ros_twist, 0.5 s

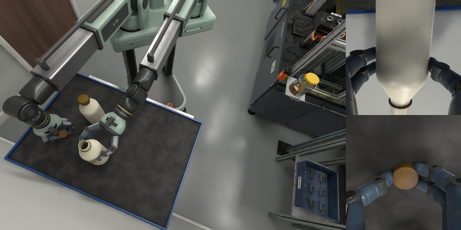R 486 -619 976, 0 0 -100, -46 89 0, 25, tips 0 -20 145, 12 22 146, -12 22 146. L 631 -496 1084, 47 -83 -29, 87 49 0, 63, tips 0 39 145, 12 -41 147, -12 -42 147. Camera 840 -351 1705, -34 24 -91, 40 91 10

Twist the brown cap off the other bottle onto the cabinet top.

right_twist: {linear: {x: -0.001, y: -0.001, z: -0.001}, angular: {x: 0.00, y: 0.00, z: 0.00}}
right_gripper: {position: 0.012}
right_thumb: {thumb_x: 0.000, thumb_y: -0.053, thumb_z: 0.023}
right_index: {index_x: 0.000, index_y: 0.043, index_z: 0.015}
right_middle: {middle_x: 0.000, middle_y: 0.043, middle_z: 0.015}
left_twist: {linear: {x: 0.015, y: -0.010, z: 0.000}, angular: {x: 0.00, y: 0.00, z: 0.00}}
left_gripper: {position: 0.048}
left_thumb: {thumb_x: 0.000, thumb_y: 0.000, thumb_z: 0.000}
left_index: {index_x: 0.000, index_y: 0.000, index_z: 0.000}
left_middle: {middle_x: 0.000, middle_y: 0.000, middle_z: 0.000}
